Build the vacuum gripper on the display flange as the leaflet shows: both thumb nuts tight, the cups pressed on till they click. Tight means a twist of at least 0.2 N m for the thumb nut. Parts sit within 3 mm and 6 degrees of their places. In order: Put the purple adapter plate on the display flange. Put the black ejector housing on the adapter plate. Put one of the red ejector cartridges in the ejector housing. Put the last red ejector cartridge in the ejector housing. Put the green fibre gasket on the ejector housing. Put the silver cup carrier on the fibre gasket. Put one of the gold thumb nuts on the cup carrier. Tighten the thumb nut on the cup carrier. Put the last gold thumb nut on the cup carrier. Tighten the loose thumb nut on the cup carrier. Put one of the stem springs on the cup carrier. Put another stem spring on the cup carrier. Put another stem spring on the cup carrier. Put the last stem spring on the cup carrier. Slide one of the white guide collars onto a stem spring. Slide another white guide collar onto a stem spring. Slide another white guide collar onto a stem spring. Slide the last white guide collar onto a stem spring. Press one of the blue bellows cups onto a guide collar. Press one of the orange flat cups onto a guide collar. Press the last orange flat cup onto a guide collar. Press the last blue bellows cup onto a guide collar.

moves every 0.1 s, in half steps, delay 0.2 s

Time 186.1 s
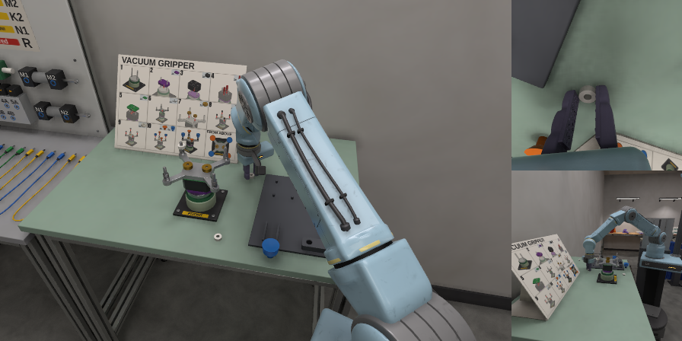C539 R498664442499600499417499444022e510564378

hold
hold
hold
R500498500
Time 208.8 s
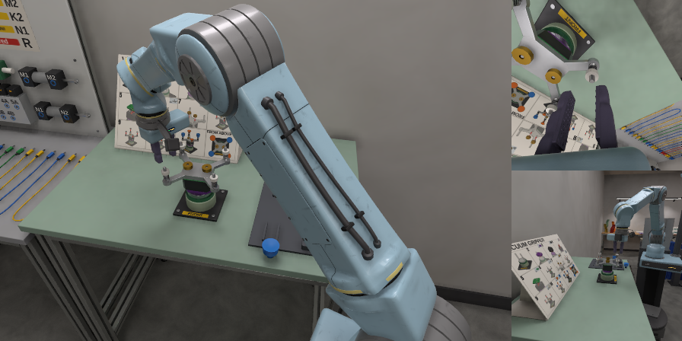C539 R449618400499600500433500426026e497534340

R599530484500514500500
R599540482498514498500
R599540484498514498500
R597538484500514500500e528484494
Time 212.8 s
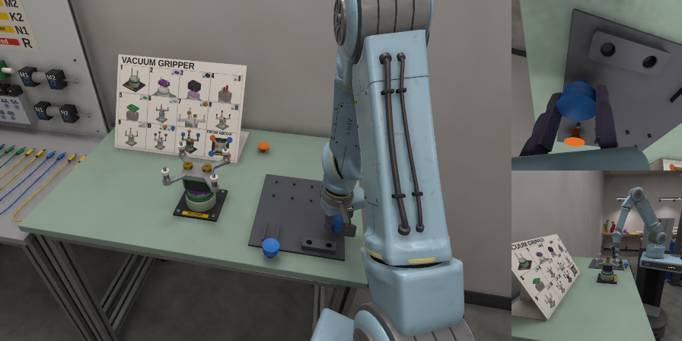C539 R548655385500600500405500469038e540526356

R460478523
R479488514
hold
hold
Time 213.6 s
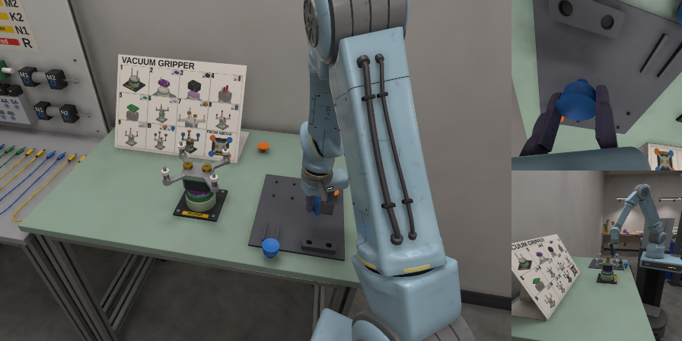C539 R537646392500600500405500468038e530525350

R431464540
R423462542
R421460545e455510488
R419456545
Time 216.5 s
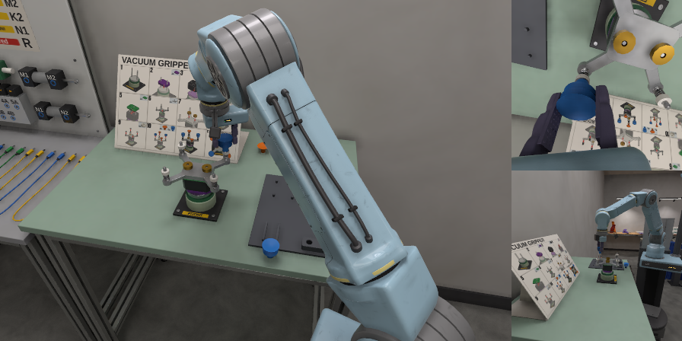C539 R479623424501600500405501468038e502540352

R498498498
R500496498
hold
hold
R498498500
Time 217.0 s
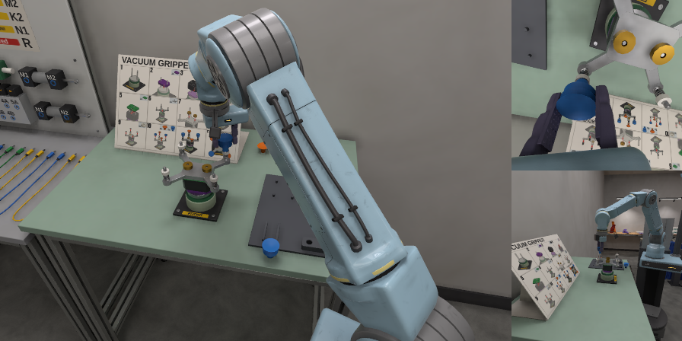C539 R479623424501600500405501468038e502540352

R498500500500500500515
R500500500500500500509
R500500500
hold
hold
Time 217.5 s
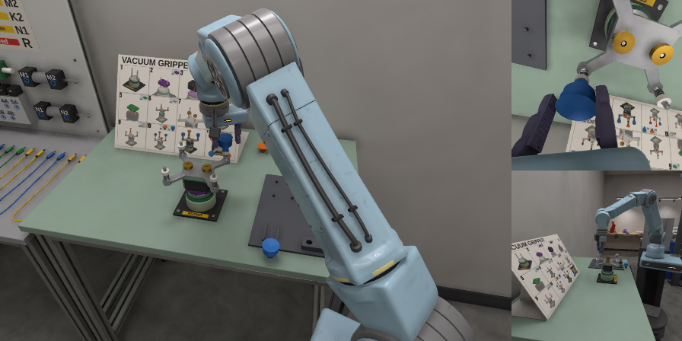C539 R479623424501600500405501468047e502540352

R496500498
R494496496
R496478498
R502458504500500500505
R516452521504496502500
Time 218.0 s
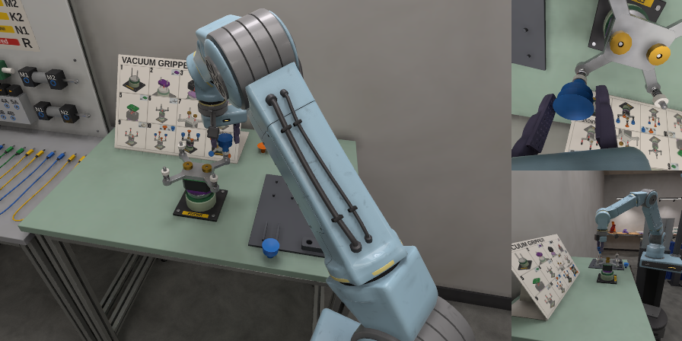C539 R478623423501600500405501468047e502540352

R530460544506492504500
R546484567506488504497
R555510580508486503500
R559526585510486505500
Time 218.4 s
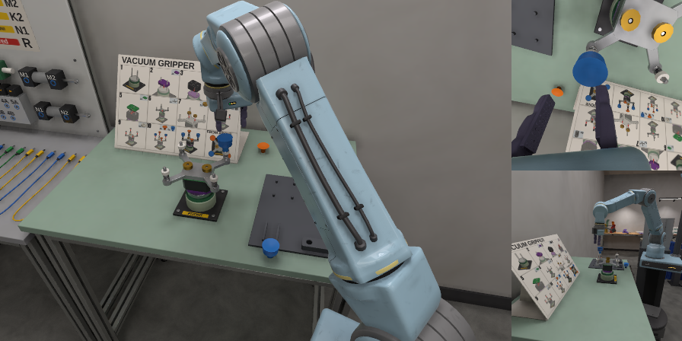C539 R482613430500600503406501465052e505538353

R559528585511486507500
R557536584511486507500
R553546582510488505500
R544556577508488505500
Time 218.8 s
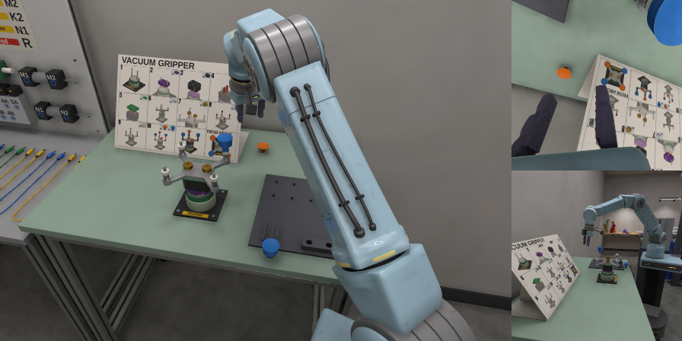C539 R493617446496600509410500456049e513544365

R536568571508490505500
R527580564506492504500
R516590555504494504500
R507596542504496504500
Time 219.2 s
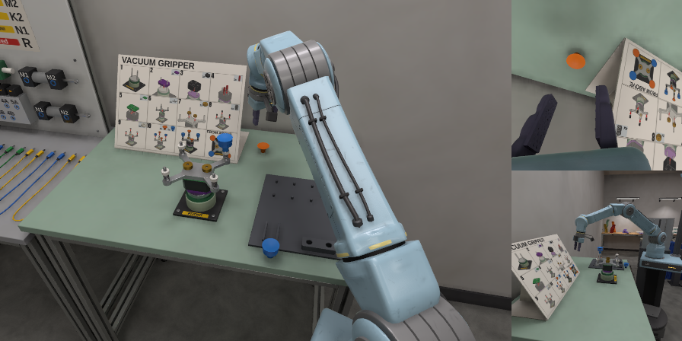C539 R503629463491599514415500448049e520556378

R500594530504496502500
R495574518
R493552511
R494528504
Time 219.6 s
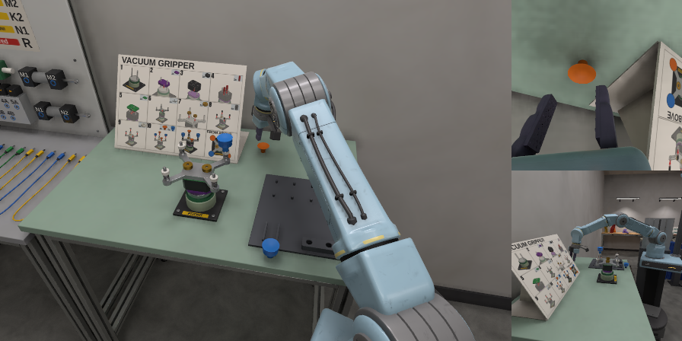C539 R505651473488598517417499444049e523573387

hold
hold
hold
R500506500
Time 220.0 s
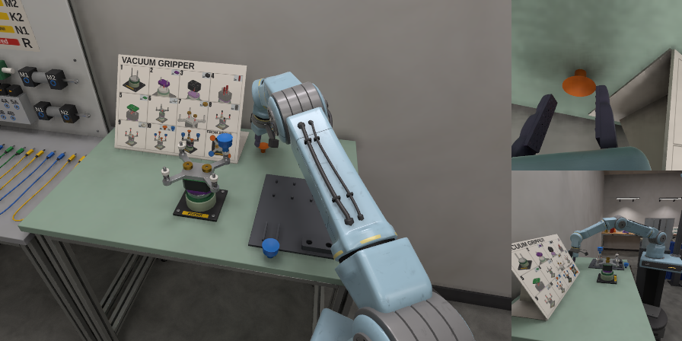C539 R505656474488598517417499444049e523578389

R500514500
R498522502
R496526506500500500494
R498520506
R502508504
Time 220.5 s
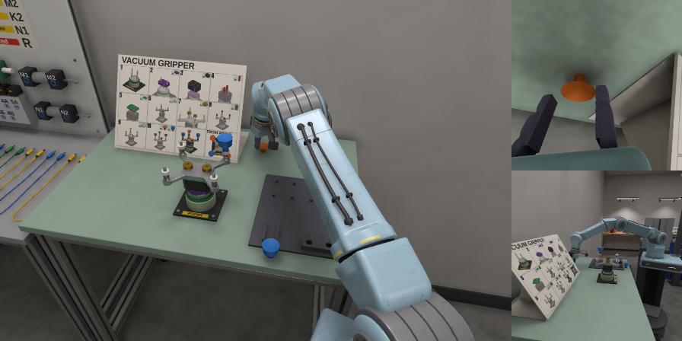C539 R504658474488598517417499444049e523580389

hold
hold
R500500500500500500487
hold
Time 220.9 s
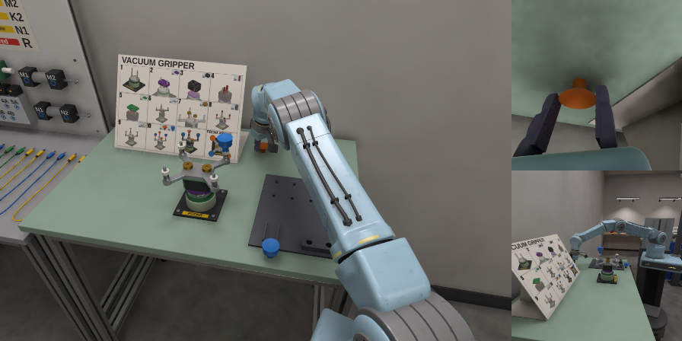C539 R505661475488598517417499444043e523583390

hold
hold
R502498500
R502486498500500500490
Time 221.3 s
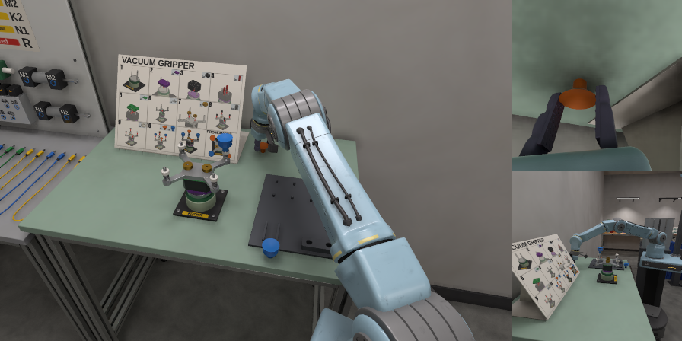C539 R505661475488598517417499444038e523583390

R504470494
R503456490
R501452488e493460485
R499458490e491468487
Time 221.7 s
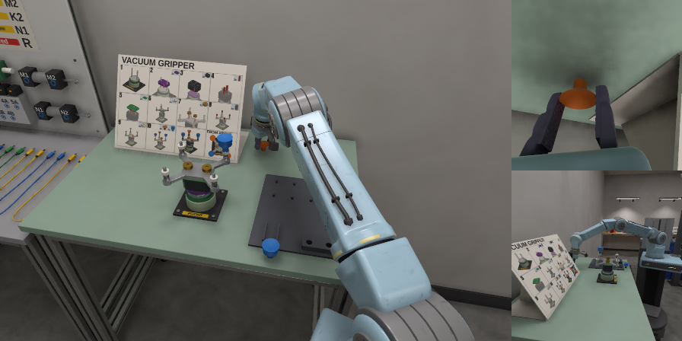C539 R505658474488598517417499445038e523580389

R497468490
R500484496
R500494498
hold
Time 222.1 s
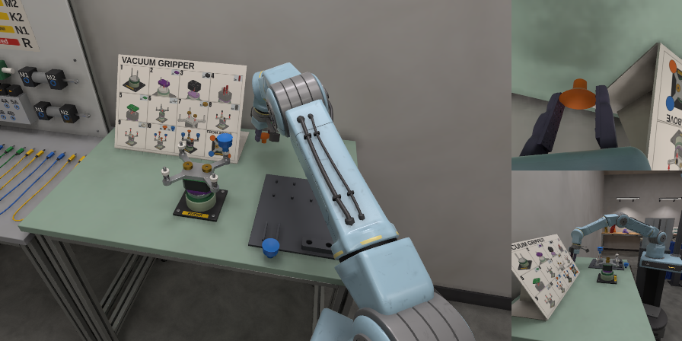C539 R505649472488598517417499444038e522572387

R500500500
R500496500
R498480498
R494458495
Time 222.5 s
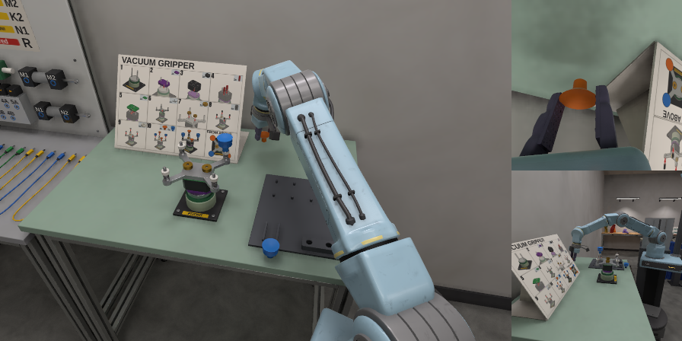C539 R505648472488598517417499444038e522572386

R476438482
R457432467
R440444453
R431458445
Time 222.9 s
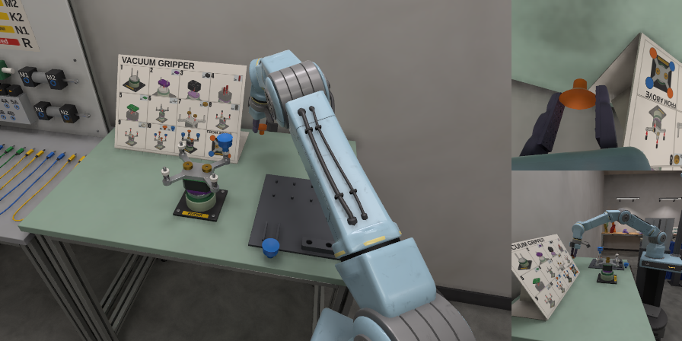C539 R503640470488598517417499444038e521566384

R425466442
R423468442
R421468440
R423468440
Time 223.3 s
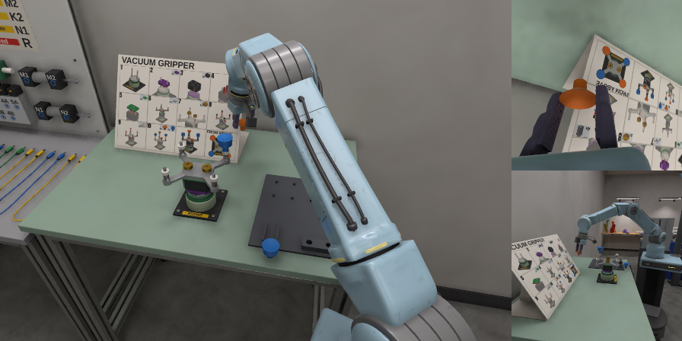C539 R489630459488598517417500444038e513555374

R425466442
R423468440500502500500
R425468442
R425468442
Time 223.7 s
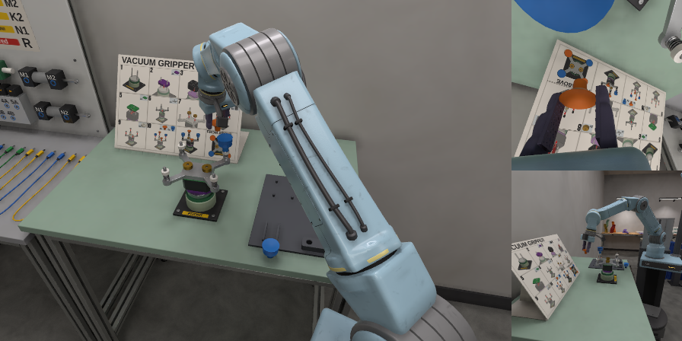C539 R470622444488598517417500445038e505548363

R427476444
R432486447
R457508465
R481526486
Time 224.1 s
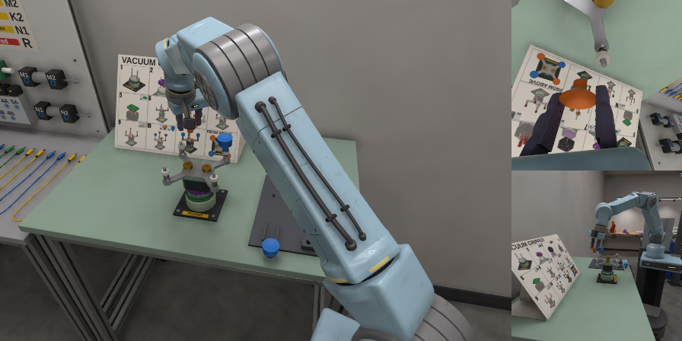C539 R455616433489598517416500445038e497544354

R494524496
hold
hold
hold
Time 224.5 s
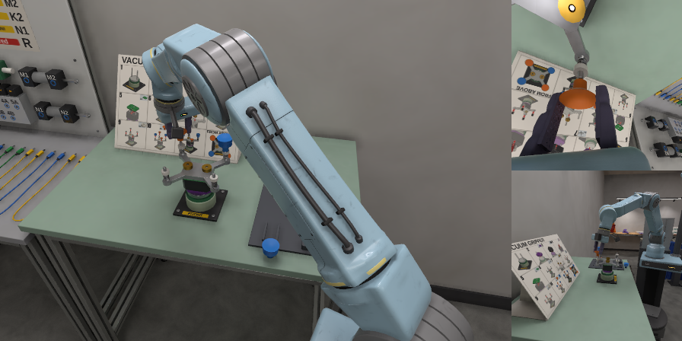C539 R449620428489598517416500445038e494545351

R502504502
R502508502
R500510502
R500512500
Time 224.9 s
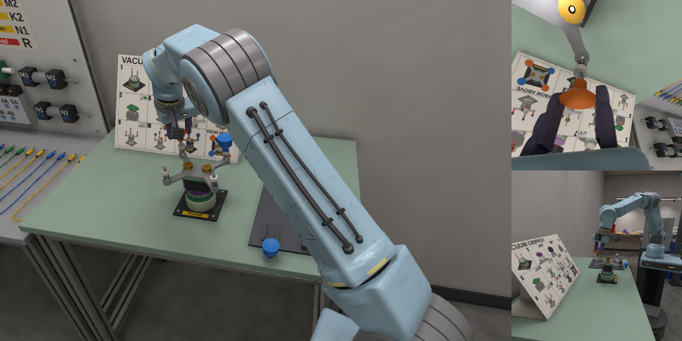C539 R450620428489598517416500445038e494545351

R500512500
R500512500
R500512500
R500510500
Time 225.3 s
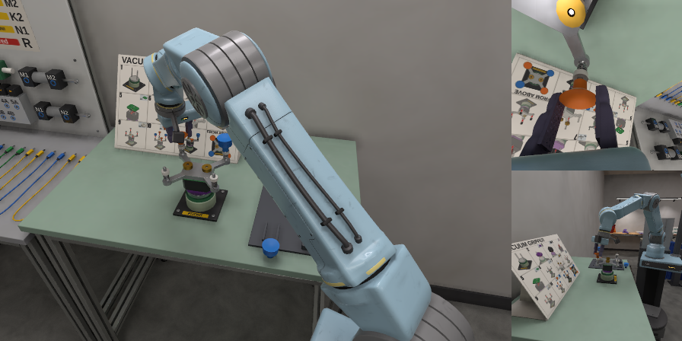C539 R449623428489598517416500445038e494546352

R500506500
hold
R500500500
R500496500
hold
R500494500
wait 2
R500496500
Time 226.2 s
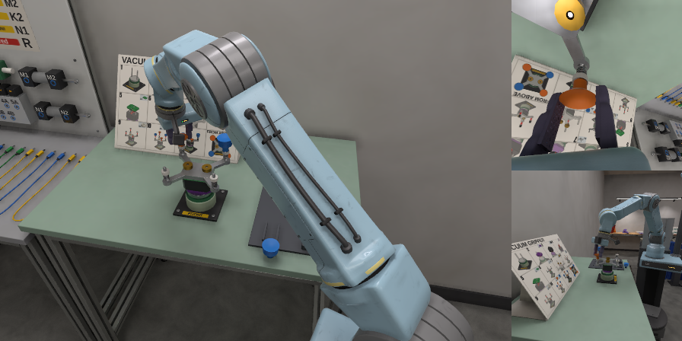C539 R449624428489598517416500445038e493547352

R500498500500500502514
R500498500500500502509
hold
hold
hold
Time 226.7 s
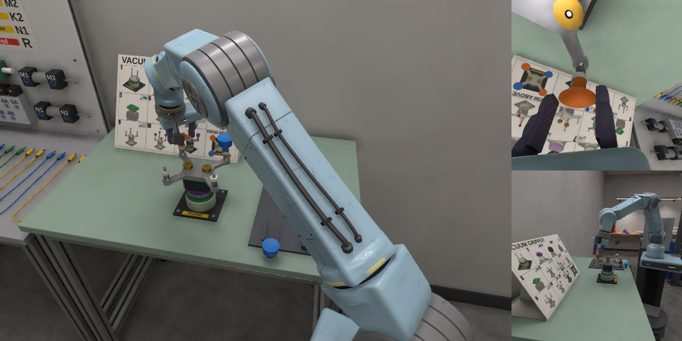C539 R449623428488598517417499445047e494546352

R500502498
R498498496
R500478494500500498500
R505456490
R521434484e516464473
R541426483498500498505
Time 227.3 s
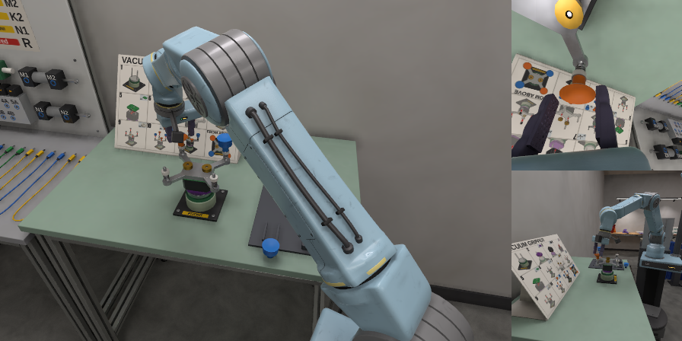C539 R449620427489598517416500445047e494545351

R569444482496500498500
R591472487496500496500
R602500490494500496497
R600518492494500496500
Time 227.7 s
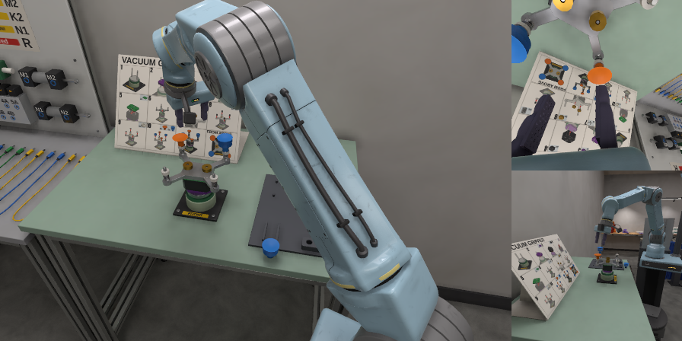C539 R461608424490598516416500445052e500536346

R600528494494500496500
R602526494496500496500
R602526494496500496500
R602526494494500496500
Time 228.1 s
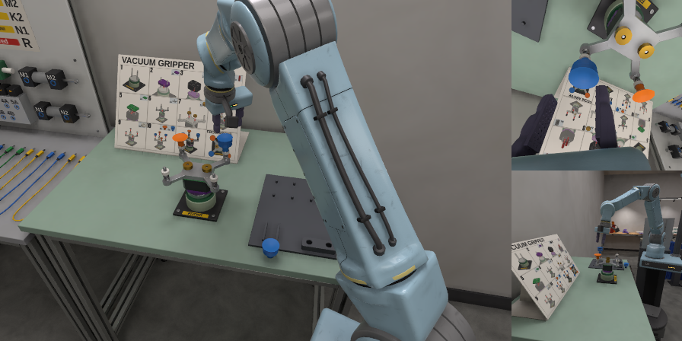C539 R483611422492599511416500445049e510529345

R602528494494500496500
R604526494496500496500
R600526494496500496500
R600526494494500496500
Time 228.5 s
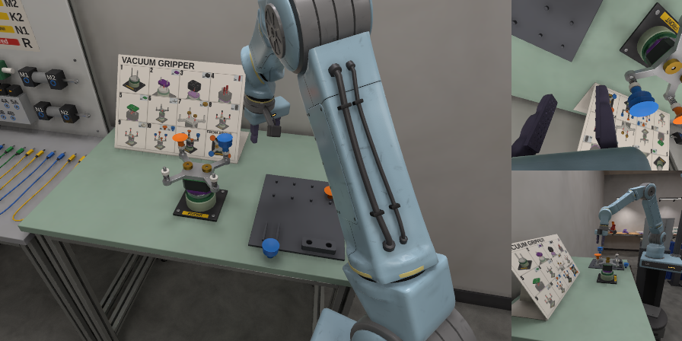C539 R505617421494600508416499445049e520526346

R602528494494500496500
R602530492496500494500
R596538492496500496500
R590550495494500496500
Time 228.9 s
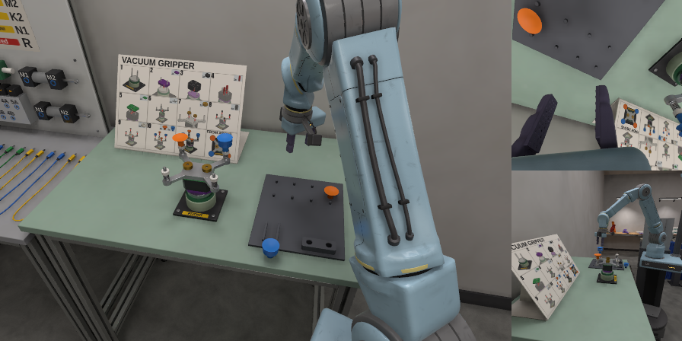C539 R528623419496600504417499445049e528525350

R580564496e520526543
R564578497498500496500e516534547
R546588496e516540553
R528586498498500498500
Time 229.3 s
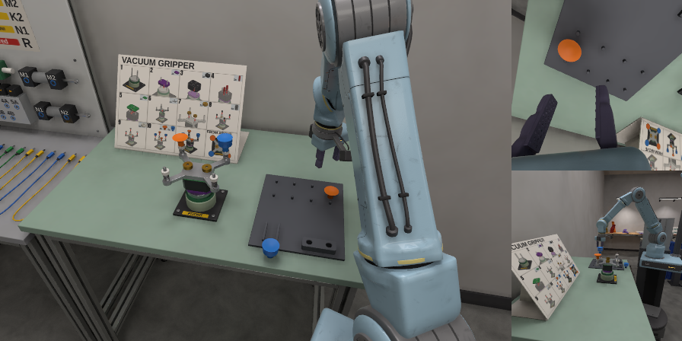C539 R544633418498600501417499445049e535528357

R514572497
R504550500
R502526500
hold
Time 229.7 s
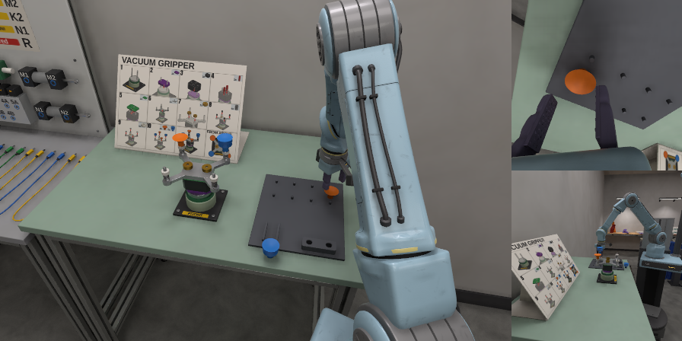C539 R551652418500600499417499445049e537537368

R498500500
hold
hold
R498504500
R498510500
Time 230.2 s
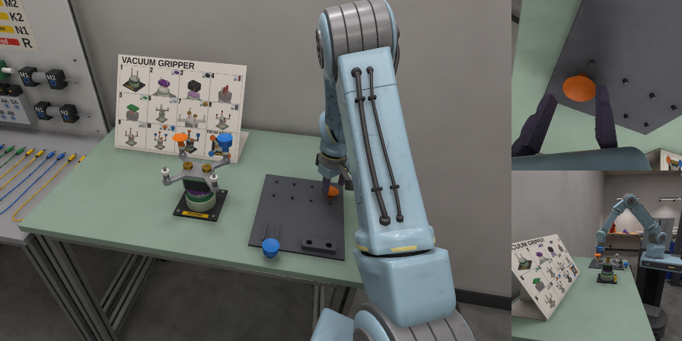C539 R551654418500600499417499445049e538539369

R498518500
R500522500500502500494
R502516502
R504506502
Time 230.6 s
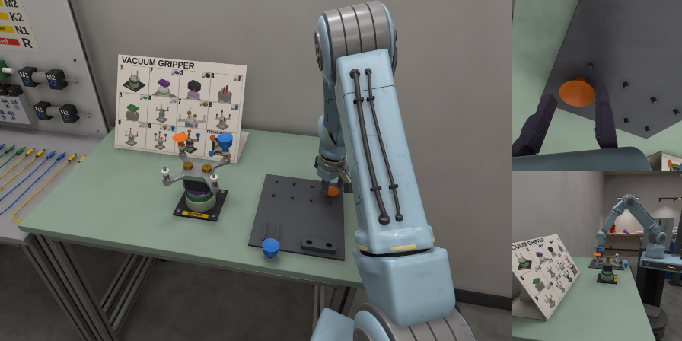C539 R551657418500600499416499445049e538540371

hold
hold
R500498500500498500487
hold
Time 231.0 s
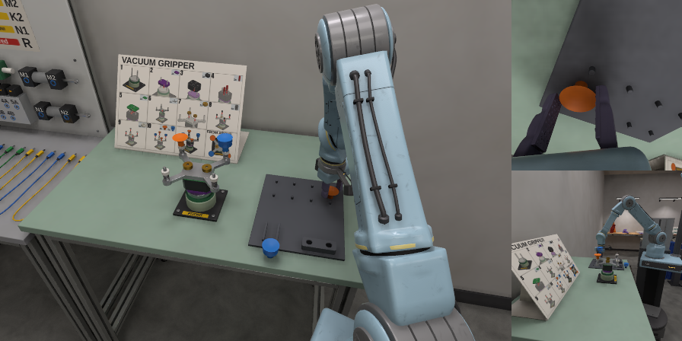C539 R551659418500600499416499446043e538541372

R500500500
hold
R500498500
R496480498
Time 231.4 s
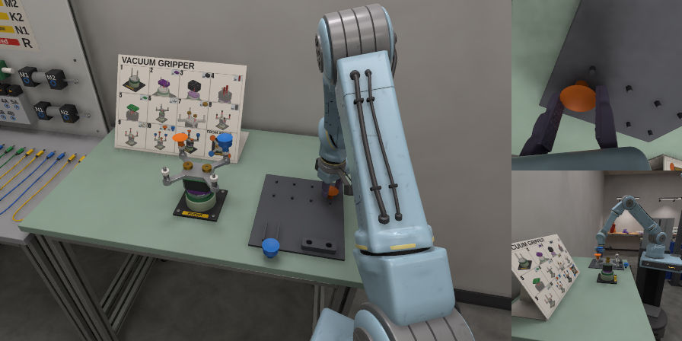C539 R551658418500600499417499445038e538541372

R488462497
R463456489
R440460483
R440468483
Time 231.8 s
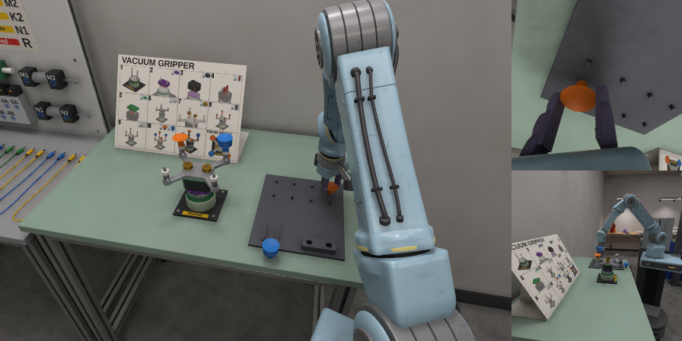C539 R550654418500600499417499445038e537538369

R455478488
R477490494500502500500
hold
hold
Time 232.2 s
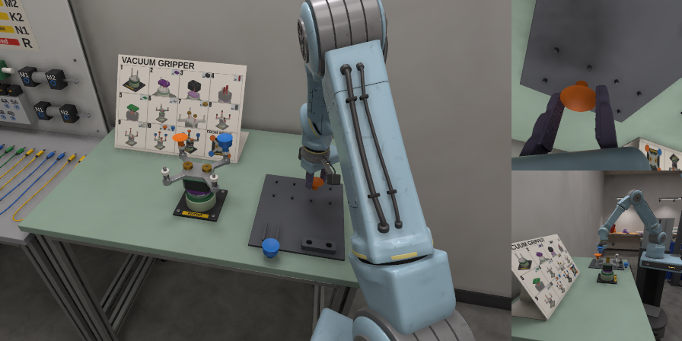C539 R538647414500600499416500445038e530534362

hold
R488484497
R473466492
R447458484
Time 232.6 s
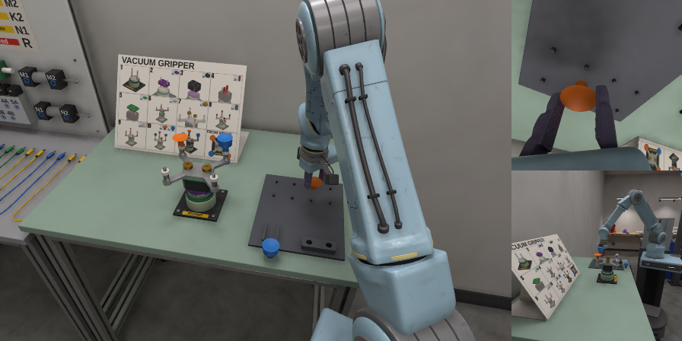C539 R538647414500600499416500446038e530533362

R424462478
R414464475
R410462473
R410460475
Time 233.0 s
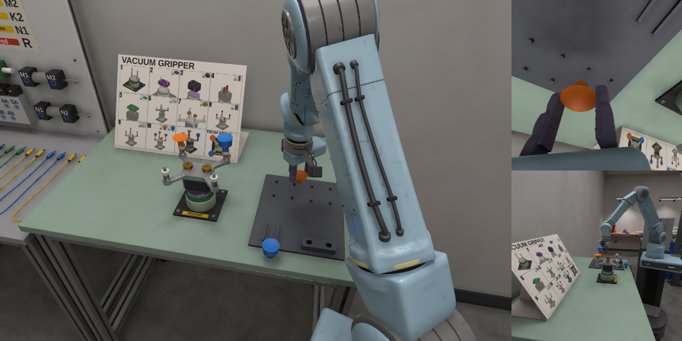C539 R525638410500600500416500446038e525529354

R410460475
R412460475
R412462473
R410462475500498502500
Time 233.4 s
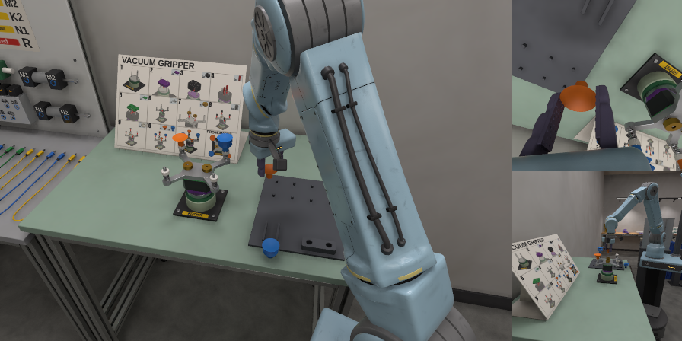C539 R505629404501600500416500446038e517525344

R410460473
R414462475e469500466
R418468477
R440488483
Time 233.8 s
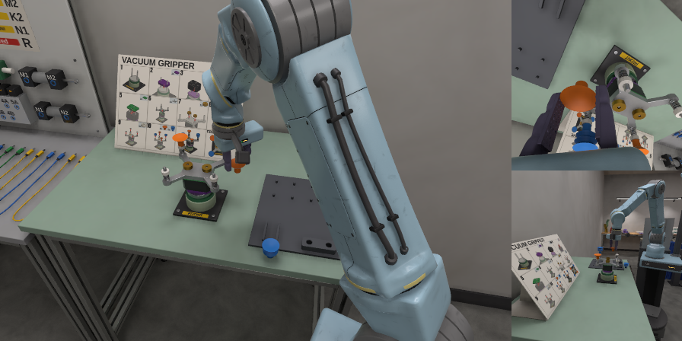C539 R486621399500600500417500445038e511524336

R467504491
R484508497
hold
hold
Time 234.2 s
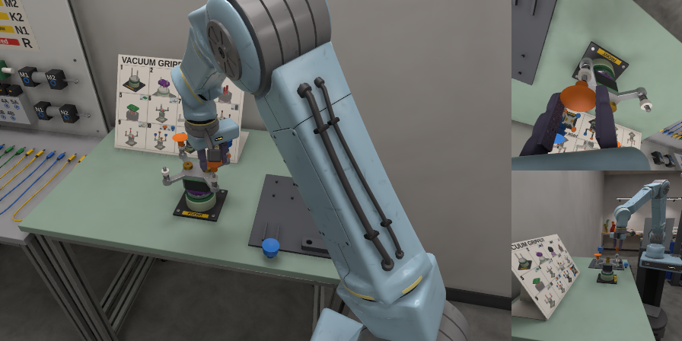C539 R475619395500600500417500445038e506525332

hold
R502506500
R502510500
R502512500
R500512500
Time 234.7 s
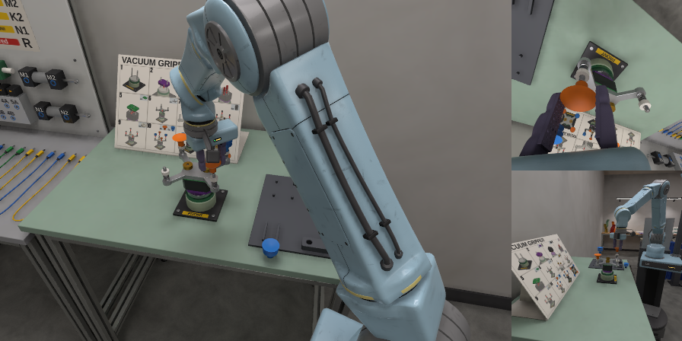C539 R475619395500600500417500445038e505525333

R500512500
R500512500
R500512500
R500510500
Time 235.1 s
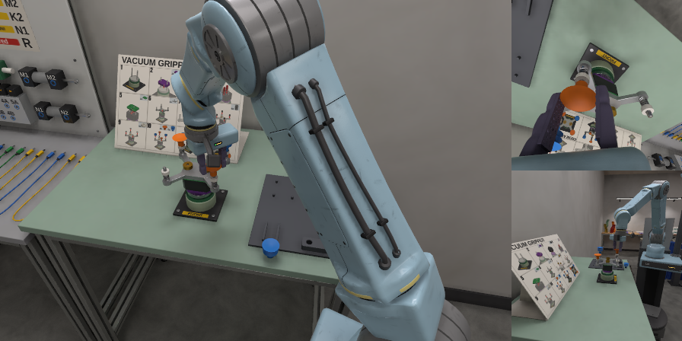C539 R475622395500600500417500445038e504526333

R500508500
R500506500
R500502500
R500498500
R500496500
hold
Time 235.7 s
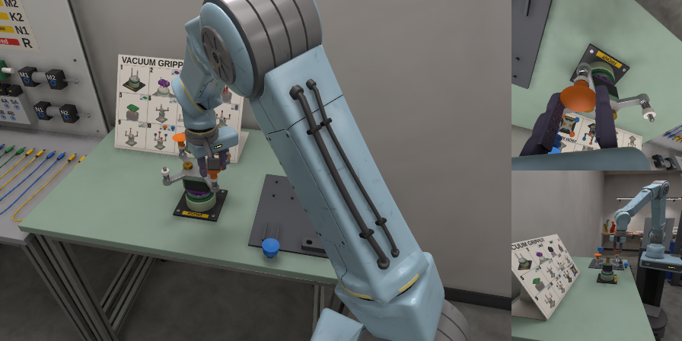C539 R475623395500600500417500445038e504527334

hold
R500498500
R500500500500500500514
R500500500500500500509
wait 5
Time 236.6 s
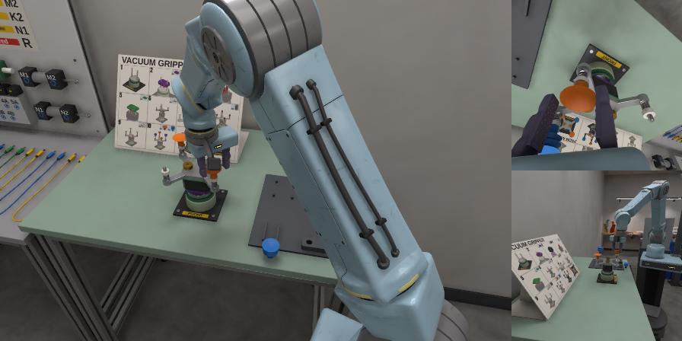C539 R475623395500600500417500445047e504527334

R498500498
R496496496
R500480494500500500505
R511470489498500498500
R538484473494500496500
R563510455489500493497
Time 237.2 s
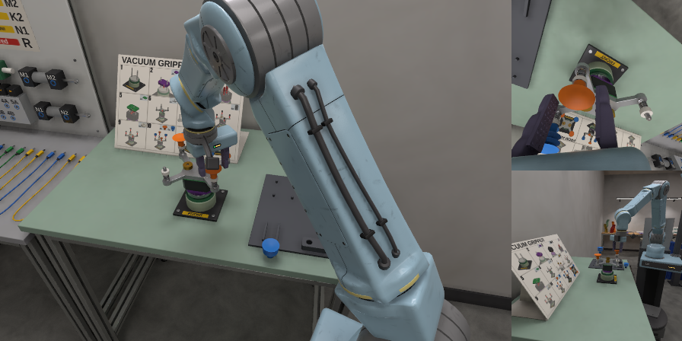C539 R474622395500600500417500445047e505526333

R576526446487500491500
R578532446487500491500
R576542446487500491500
R568550448489500493500
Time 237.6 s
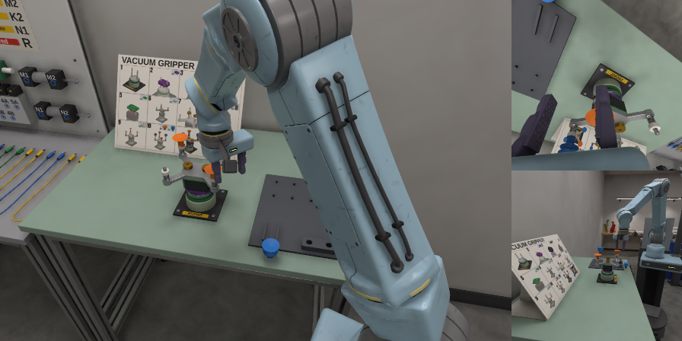C539 R486622386504600493417500445049e510522330

R558564453489500493500
R549572460492500495500
R539578467496500496500
R526574474498500498500
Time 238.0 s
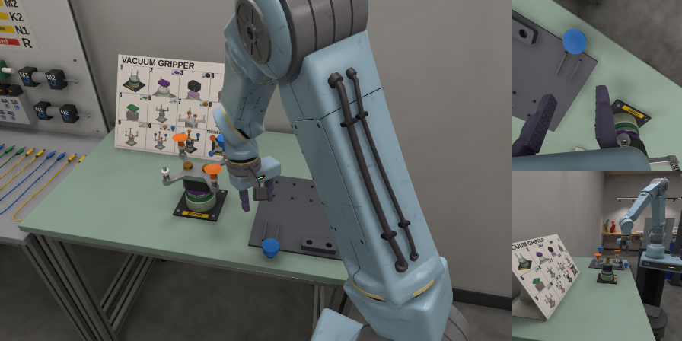C539 R501633375510598485416500445049e512521331

R515562483
R507546491
R504524496
hold
